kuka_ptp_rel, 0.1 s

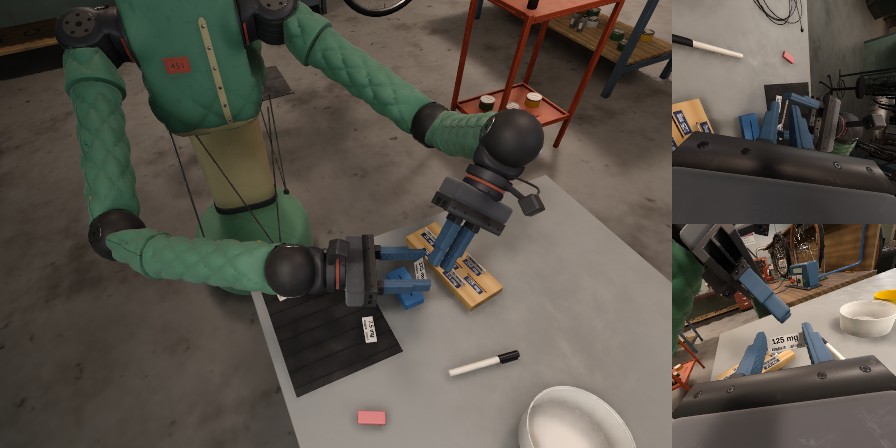R joints 63 2 -53 71 -82 31 -44, 939 331 146, 26 97 -5, 97 -26 0, 49. L joints 58 40 -24 84 -99 87 21, 947 362 170, 40 -60 -69, -21 -79 57, 15. Torso joints 547. Camera 1269 131 691, -64 13 -75, 26 96 -5

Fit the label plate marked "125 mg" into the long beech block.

R: GRIP(43.9)
L: PTP_REL {A1 -0.43, A2 -0.18, A3 0.50, A4 -0.12, A5 0.86, A6 -0.27, A7 0.02}
